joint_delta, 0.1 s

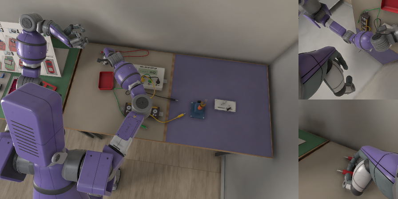R joints 118 26 -87 68 83 -42 40, 702 -14 -2, -9 44 -89, 98 19 0, 0, tips 18 34 106, 20 56 108, 7 43 69, -10 40 61. L joints 117 8 -17 60 104 -92 -147, 627 -33 351, 48 -88 0, 84 46 29, 10, tips 18 -29 107, 18 -65 108, 7 -43 74, -10 -40 66. Torso joints 262. Base. Camera 121 -371 1068, 33 4 -94, 14 -99 1

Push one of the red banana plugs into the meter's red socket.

R513504506510501485507500t501505498i500494497m500500497r500500498 Lt500501500i500500500m500500500r500500500 B500500500
